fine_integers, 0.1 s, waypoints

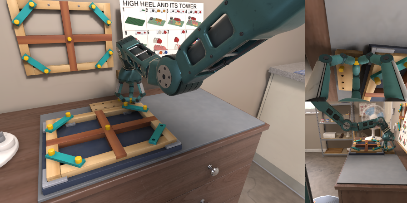R 607 -216 36, 0 0 -100, -65 76 0, 10, tips 0 -12 136, 12 7 136, -12 7 136. Base. Camera 102 296 386, 55 -71 -44, -78 -62 3
60741,-21596,3577,10792,-29474,18,958,0,-1194,13552,1192,688,13587,-1175,678,13563,0,0,0

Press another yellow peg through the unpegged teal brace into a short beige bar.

60122,-20811,6577,10798,-29528,67,673,0,578,11989,-1308,-712,11011,1322,-720,11078,1,0,-5
